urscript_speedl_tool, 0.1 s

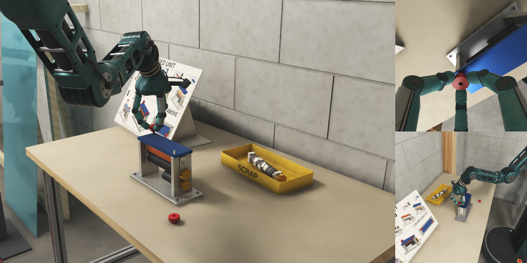R -125 394 1177, -2 100 -2, -47 -3 -88, 22, tips 0 -20 151, 16 9 151, -16 9 151. Base. Camera 552, 0 33 94, 100 0 0

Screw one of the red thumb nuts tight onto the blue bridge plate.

speedl(in_tool([0.000, 0.000, 0.012, 0.00, 0.00, 0.00]), a=5)
rq_move(243)
set_thumb([0.000, 0.000, 0.000])
set_index([0.000, 0.000, 0.000])
set_middle([0.000, 0.000, 0.000])
set_base([0.000, 0.000, 0.00])
